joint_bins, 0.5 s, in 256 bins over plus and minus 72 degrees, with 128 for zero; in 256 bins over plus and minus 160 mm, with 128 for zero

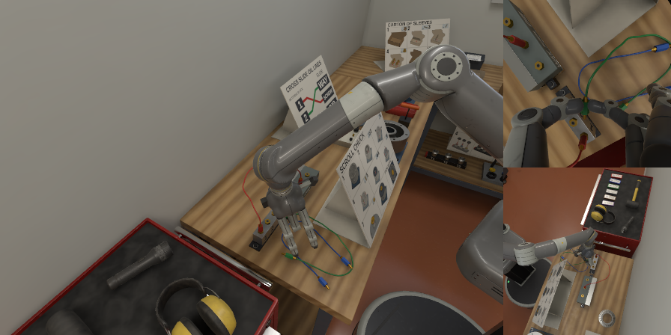R joints -8 57 53 87 151 -91 123, 540 333 87, 4 -27 -96, -93 34 -14, 6, tips 0 -18 158, 30 108 169, 0 11 160, -30 109 169. Torso joints 786. Camera 156 743 783, 61 -44 -66, -61 -79 -4

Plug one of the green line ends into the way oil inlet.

90 139 99 114 120 74 132 0 128 130 127 128 128 128 128 125 126 128 128 128 128
